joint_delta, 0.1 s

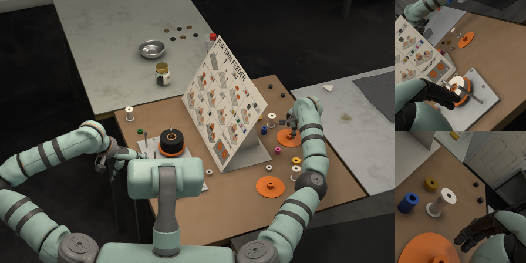R joints 103 58 -51 40 99 -75 18, 813 -372 42, 0 0 -100, 99 11 0, 45, tips 13 10 104, 18 68 105, 4 68 105. L joints 106 86 -50 124 132 -79 27, 501 140 132, 0 0 -100, -45 89 0, 81, tips 13 11 103, 18 -89 104, 4 -89 106. Torso joints 42. Base. Camera -699 -111 1428, 73 3 -68, 4 -100 0

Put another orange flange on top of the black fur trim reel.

R499501500505500499504501t500500500i500501500m500500500 Lt500500500i500501500m500500500 B500500500
